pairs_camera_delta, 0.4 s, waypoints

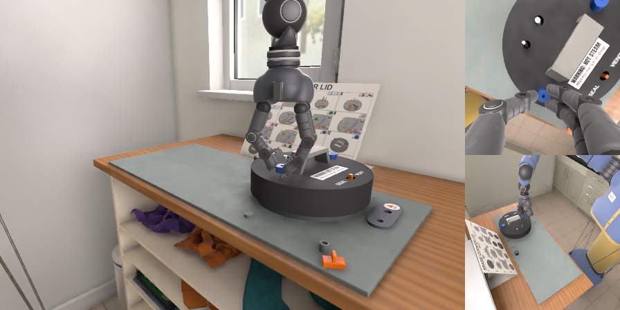R 97 11 568, 2 96 27, 93 8 -35, 13, tips 0 -20 176, 15 16 177, -15 16 178. Base. Camera 278, -1 -96 -27

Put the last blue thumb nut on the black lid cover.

position x=+0 y=+6 z=+2 grip=-13 thumb thumb_x=+0 thumb_y=+7 thumb_z=-3 index index_x=+0 index_y=-6 index_z=-2 middle middle_x=+0 middle_y=-5 middle_z=-2 | base forward=+0 left=+0 turn_left=+0.0
